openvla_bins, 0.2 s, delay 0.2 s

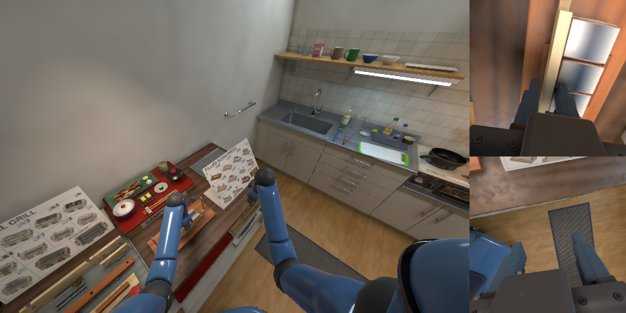R 97 195 771, -7 53 84, 65 -62 44, 64. L -256 364 822, 0 76 65, -76 -42 49, 24. Base. Head -9 41. Camera 1721, 0 -76 -65

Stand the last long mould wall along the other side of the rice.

128 128 128 128 128 128 174 128 128 128 128 128 128 65 128 128 128 132 129
